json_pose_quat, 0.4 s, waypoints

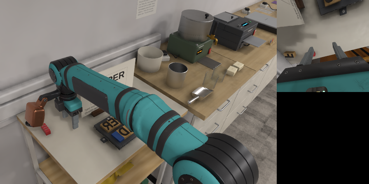R 753 -11 91, 0 -1 -100, -100 1 0, 63. Camera 149 295 759, 53 -59 -61, -68 -73 11
{"arm": {"position": [0.753, -0.011, 0.091], "rotation": [0.001, 0.705, -0.710, 0.003], "gripper": 0.063}}

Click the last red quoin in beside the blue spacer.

{"arm": {"position": [0.837, 0.057, 0.058], "rotation": [-0.003, 0.696, -0.718, 0.001]}}
